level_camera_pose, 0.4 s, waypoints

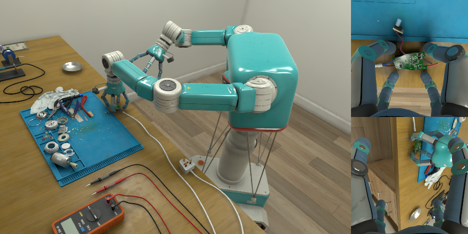R -85 597 1058, -51 73 -44, -85 -48 19, 126, tips 0 -73 123, 73 0 123, 0 73 123, -73 0 123. L -197 716 955, 0 100 0, -100 0 8, 56, tips 0 35 123, 35 0 123, 0 -34 123, -35 0 123. Camera 733, 6 62 78, 100 -9 0
R479649514449573456415452519126t500500500i500500500m500500500r500500500 L451679489500600500400500508056t500500500i500500500m500500500r500500500

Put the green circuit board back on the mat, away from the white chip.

Rt500501501m500499500 L451681489500600500400500508056
